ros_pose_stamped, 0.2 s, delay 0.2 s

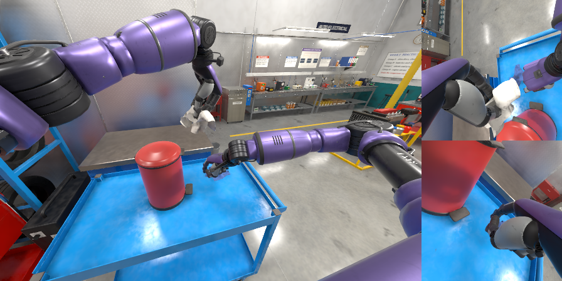R 727 -232 1110, 0 0 -100, 98 19 0, 0, tips 57 136 165, 51 193 212, 9 70 112, -17 65 103, -38 66 96. L 806 -162 1515, 6 42 -90, -55 77 32, 3, tips 27 -63 217, 36 -94 219, 6 -91 219, -22 -88 213, -48 -91 191. Camera 123 -25 1753, 84 -24 -49, -27 -96 0
right_pose: {position: {x: 0.7270, y: -0.2319, z: 1.1098}, orientation: {x: 0.636, y: 0.771, z: -0.002, w: 0.001}}
right_gripper: {position: 0.0000}
right_thumb: {thumb_x: 0.0571, thumb_y: 0.1361, thumb_z: 0.1652}
right_index: {index_x: 0.0506, index_y: 0.1925, index_z: 0.2122}
right_middle: {middle_x: 0.0093, middle_y: 0.0702, middle_z: 0.1121}
right_ring: {ring_x: -0.0169, ring_y: 0.0655, ring_z: 0.1032}
right_little: {little_x: -0.0384, little_y: 0.0658, little_z: 0.0956}
left_pose: {position: {x: 0.8064, y: -0.1621, z: 1.5152}, orientation: {x: -0.277, y: 0.936, z: 0.199, w: 0.092}}
left_gripper: {position: 0.0034}
left_thumb: {thumb_x: 0.0265, thumb_y: -0.0631, thumb_z: 0.2172}
left_index: {index_x: 0.0364, index_y: -0.0945, index_z: 0.2195}
left_middle: {middle_x: 0.0063, middle_y: -0.0909, middle_z: 0.2194}
left_ring: {ring_x: -0.0217, ring_y: -0.0883, ring_z: 0.2134}
left_little: {little_x: -0.0482, little_y: -0.0913, little_z: 0.1912}

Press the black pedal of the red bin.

right_pose: {position: {x: 0.7180, y: -0.1521, z: 1.0717}, orientation: {x: 0.633, y: 0.774, z: 0.000, w: 0.000}}
right_thumb: {thumb_x: 0.0570, thumb_y: 0.1360, thumb_z: 0.1652}
right_index: {index_x: 0.0506, index_y: 0.1924, index_z: 0.2123}
right_middle: {middle_x: 0.0093, middle_y: 0.0702, middle_z: 0.1120}
right_ring: {ring_x: -0.0169, ring_y: 0.0655, ring_z: 0.1030}
right_little: {little_x: -0.0382, little_y: 0.0658, little_z: 0.0955}
left_pose: {position: {x: 0.8065, y: -0.1628, z: 1.5141}, orientation: {x: -0.278, y: 0.934, z: 0.201, w: 0.100}}
left_gripper: {position: 0.0000}
left_thumb: {thumb_x: 0.0289, thumb_y: -0.0897, thumb_z: 0.2081}
left_index: {index_x: 0.0353, index_y: -0.0786, index_z: 0.2135}
left_middle: {middle_x: 0.0072, middle_y: -0.0826, middle_z: 0.2154}
left_ring: {ring_x: -0.0216, ring_y: -0.0875, ring_z: 0.2131}
left_little: {little_x: -0.0482, little_y: -0.0920, little_z: 0.1911}
